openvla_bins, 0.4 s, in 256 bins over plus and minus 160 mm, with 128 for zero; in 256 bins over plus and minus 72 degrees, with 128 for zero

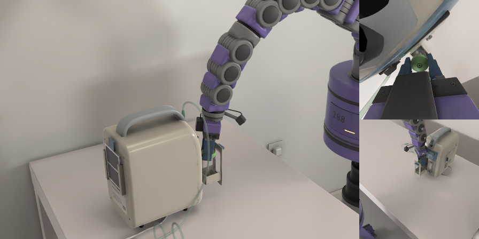R 85 104 1610, -12 90 43, -2 -43 90, 44. Base. Camera 1708, -3 -90 -43

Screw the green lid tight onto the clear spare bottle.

128 124 126 128 128 128 92 128 128 128
